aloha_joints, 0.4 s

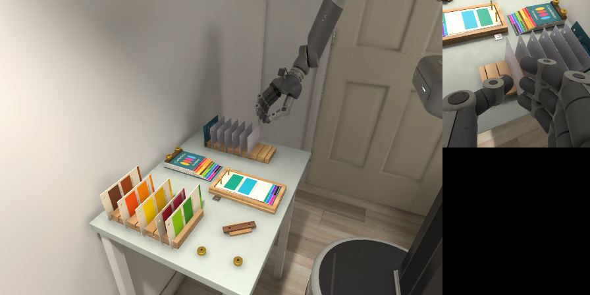R joints 39 56 7 108 54 55 -86, 574 -85 136, 37 66 -66, 89 -46 5, 8, tips 0 -16 176, 30 14 178, 0 15 178, -30 14 178. Torso joints 893. Base. Camera 369 869 599, 32 -79 -53, -93 -37 -1
[0.673, 0.977, 0.114, 1.888, 0.945, 0.965, -1.501, 0.05, 0.000, -0.016, 0.176, 0.030, 0.014, 0.178, 0.000, 0.015, 0.178, -0.030, 0.014, 0.178, 0.893, 0.000, 0.000, 0.000]

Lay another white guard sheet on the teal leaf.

[0.631, 1.023, 0.115, 1.768, 0.817, 0.968, -1.555, 0.05, 0.000, -0.016, 0.176, 0.030, 0.014, 0.178, 0.000, 0.015, 0.178, -0.030, 0.014, 0.178, 0.893, 0.000, 0.000, 0.000]
